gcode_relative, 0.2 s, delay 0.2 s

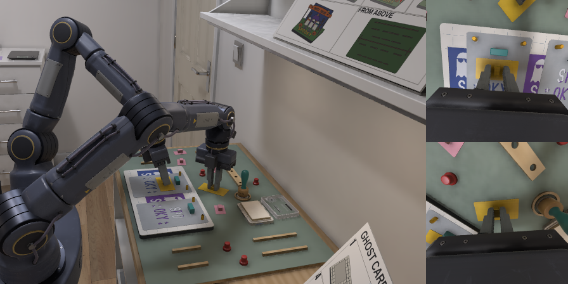R 568 23 24, 0 0 -100, 73 -69 0, 11. L 426 60 42, 26 -1 -96, -1 -100 0, 23. Base. Camera 185 -1009 626, 31 87 -39, 95 -31 7

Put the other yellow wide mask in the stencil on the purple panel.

T1 G91 G1 X-3.1 Y-1.6 Z20.2 A0.0 B0.1 C-0.5 S7.1
T2 G91 G1 X18.4 Y40.0 Z5.8 A-0.2 B2.7 C0.5 S23.0
